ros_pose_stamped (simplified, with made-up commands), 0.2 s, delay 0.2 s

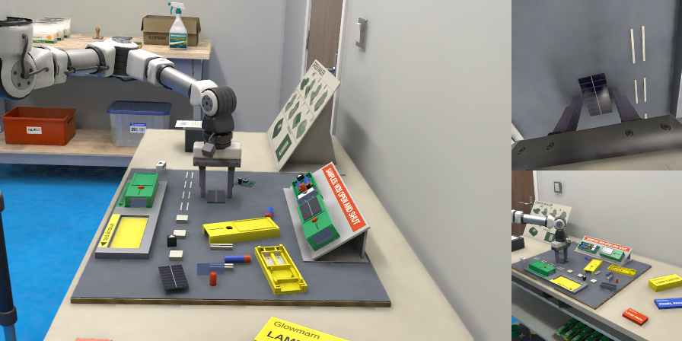R 689 69 845, 0 0 -100, -100 -1 0, 53. Base. Camera 695 -1172 1346, 6 94 -33, 100 -5 5
pose: {position: {x: 0.6886, y: 0.0691, z: 0.8452}, orientation: {x: -0.710, y: 0.705, z: 0.000, w: 0.001}}
gripper: {position: 0.0530}
base: {forward: 0.0000, left: 0.0000, turn_left: 0.000}

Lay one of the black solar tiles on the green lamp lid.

pose: {position: {x: 0.6886, y: 0.0693, z: 0.8454}, orientation: {x: -0.710, y: 0.705, z: -0.004, w: -0.001}}
gripper: {position: 0.0370}
